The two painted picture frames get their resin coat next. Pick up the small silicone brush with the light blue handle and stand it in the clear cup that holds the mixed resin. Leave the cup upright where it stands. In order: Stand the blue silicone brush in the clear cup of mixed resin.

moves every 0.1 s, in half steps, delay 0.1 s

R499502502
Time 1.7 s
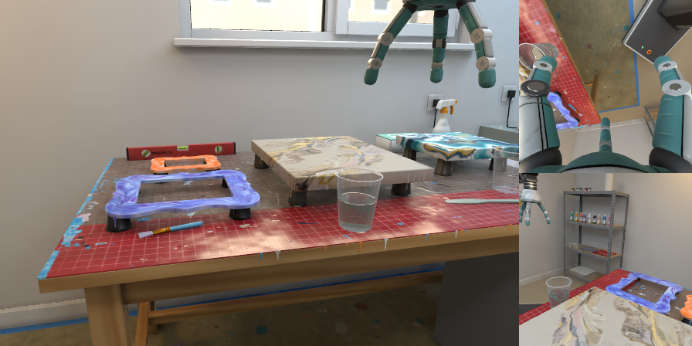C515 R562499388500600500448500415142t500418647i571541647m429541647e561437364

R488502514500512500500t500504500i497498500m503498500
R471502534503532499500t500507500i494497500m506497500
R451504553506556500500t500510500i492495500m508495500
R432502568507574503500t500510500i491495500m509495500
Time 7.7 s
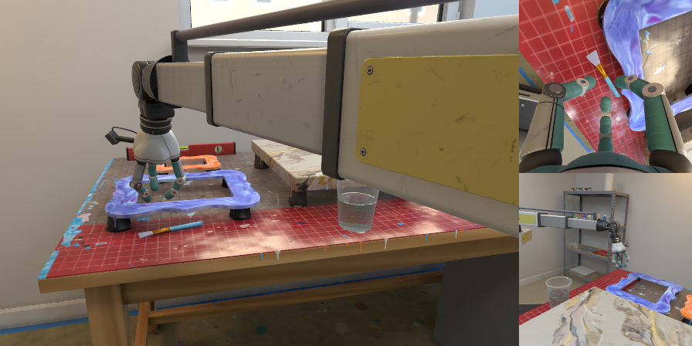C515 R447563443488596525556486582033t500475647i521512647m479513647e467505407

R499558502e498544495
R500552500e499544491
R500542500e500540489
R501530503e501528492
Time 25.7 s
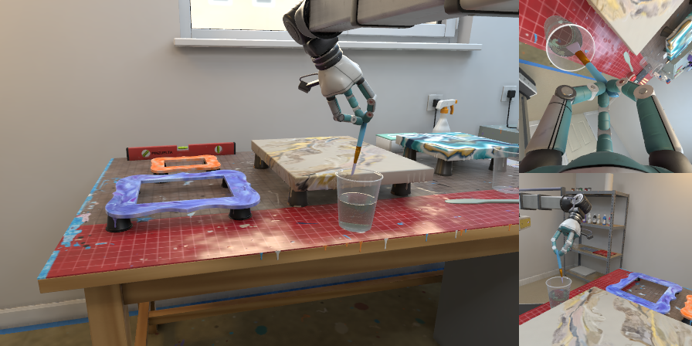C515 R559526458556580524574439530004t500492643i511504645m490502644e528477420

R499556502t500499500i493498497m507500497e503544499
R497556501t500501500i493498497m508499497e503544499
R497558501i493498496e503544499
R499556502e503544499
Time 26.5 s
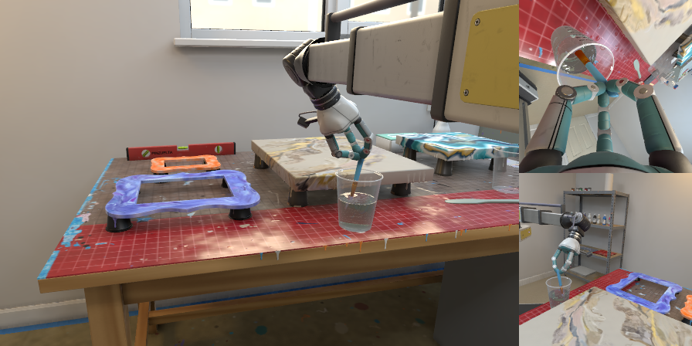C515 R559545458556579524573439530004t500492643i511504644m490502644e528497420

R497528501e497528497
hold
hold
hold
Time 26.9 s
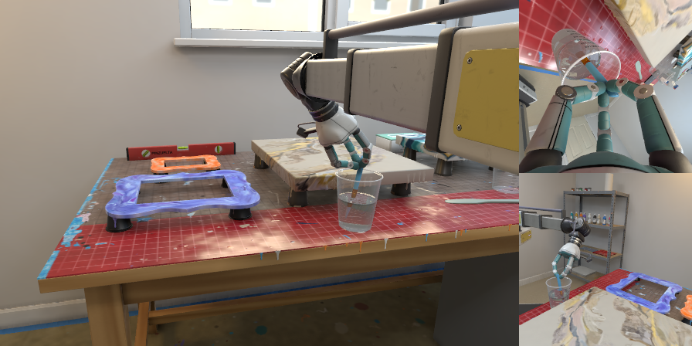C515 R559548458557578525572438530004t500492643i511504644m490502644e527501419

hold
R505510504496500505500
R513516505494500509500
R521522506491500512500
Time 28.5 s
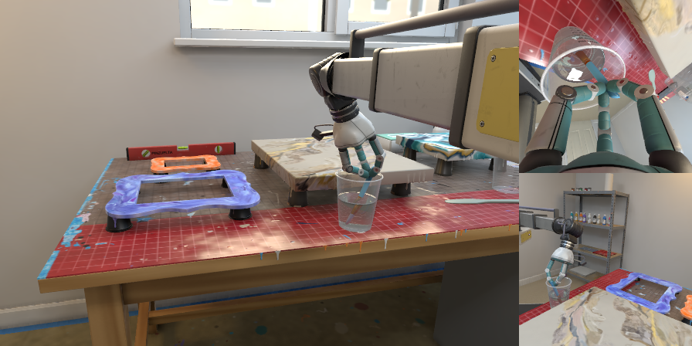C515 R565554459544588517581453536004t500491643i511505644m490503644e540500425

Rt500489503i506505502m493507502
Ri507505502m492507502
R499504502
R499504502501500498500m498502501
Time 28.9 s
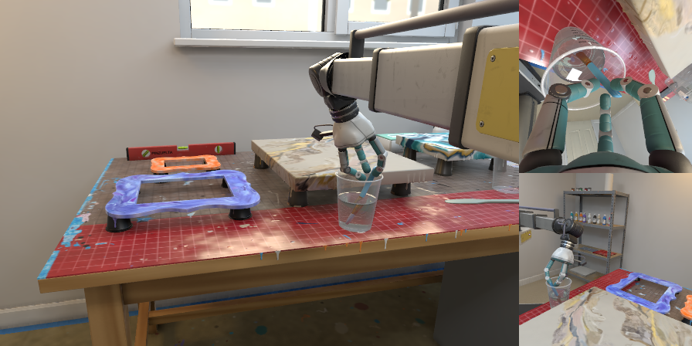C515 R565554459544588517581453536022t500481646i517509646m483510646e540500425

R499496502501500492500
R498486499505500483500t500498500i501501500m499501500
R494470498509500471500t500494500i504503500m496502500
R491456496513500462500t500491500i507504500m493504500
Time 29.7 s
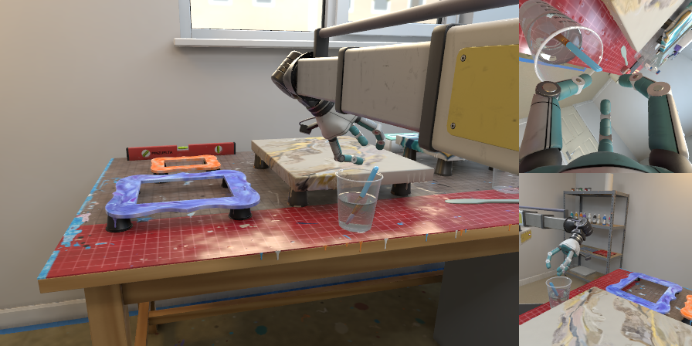C515 R561536458576559528553419526051t500466646i528517646m471517647e519500417

R461440489514500465500
R467454491510500474500
R481476494506500485500
hold
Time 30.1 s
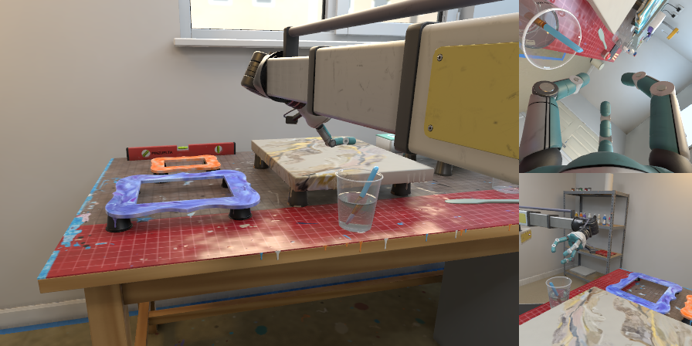C515 R555525456585541532537409519054t500465646i530517646m470518647e509500413

hold
R499504502
hold
hold
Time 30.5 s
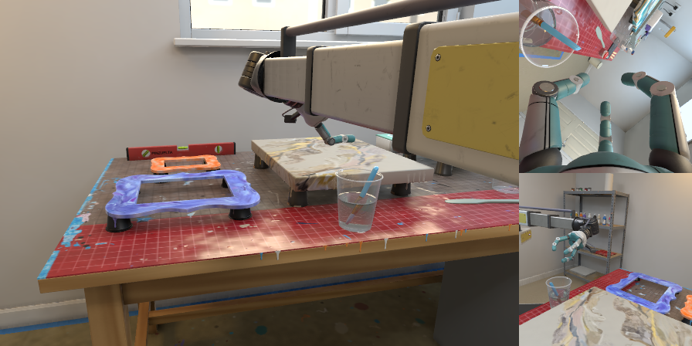C515 R555525455586541532536409519054t500465646i530517646m470518647e509500412

hold
hold
hold
hold
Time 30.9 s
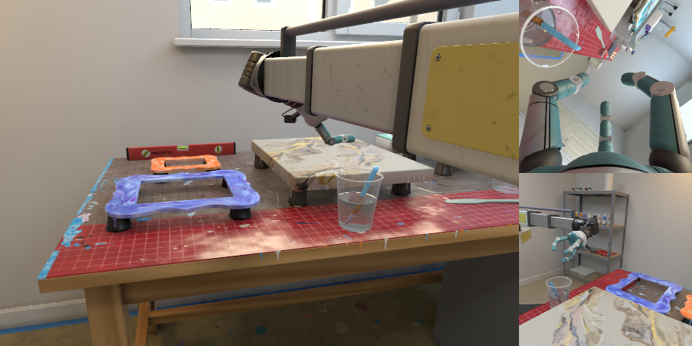C515 R555525455586541532536409519054t500465646i530517646m470518647e509500412

hold
hold
hold
hold
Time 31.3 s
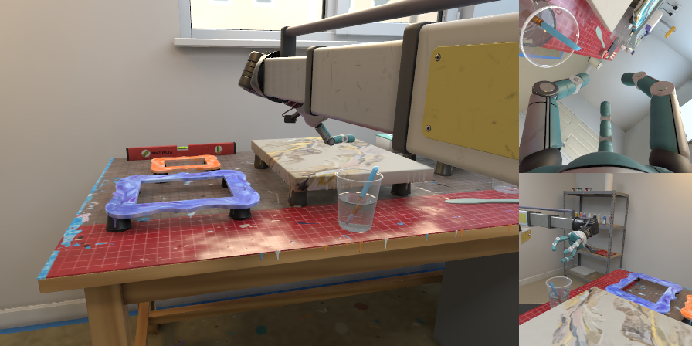C515 R555525455586541532536409519054t500465646i530517646m470518647e509500412

hold
hold
hold
hold
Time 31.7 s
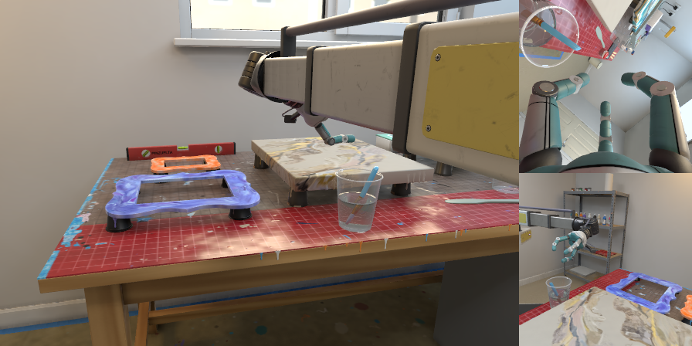C515 R555525455586541532536409519054t500465646i530517646m470518647e509500412

done
